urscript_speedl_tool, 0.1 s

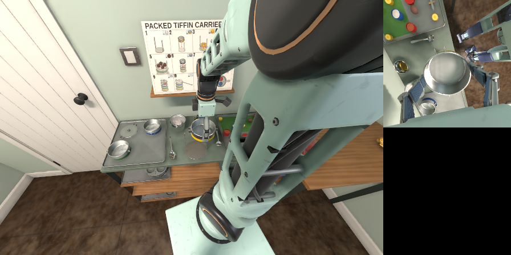R 54 456 401, 1 100 0, 9 0 -100, 115. Base. Head -20 48. Camera 688, 0 74 67, 100 0 0

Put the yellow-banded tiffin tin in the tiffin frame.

speedl(in_tool([-0.073, -0.078, 0.013, 0.00, 0.00, 0.00]), a=5)
rq_move(57)
set_base([0.000, 0.000, 0.00])
set_head([0.00, 0.00])
